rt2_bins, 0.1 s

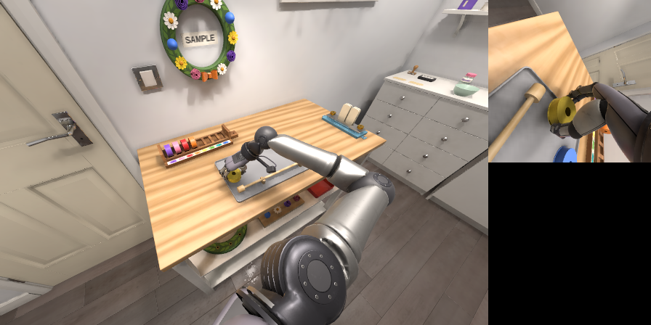R 384 -349 48, 22 -14 -97, 55 84 0, 49, tips 13 9 105, 20 71 106, 5 72 105, -8 34 49. Base. Head -50 45. Camera 101 -65 518, 45 -54 -71, -77 -64 0

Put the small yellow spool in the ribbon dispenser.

0 127 127 128 128 128 114 146 128 128 128 128 128 128 128 128 128 128 129 127 128 128 128 128 128
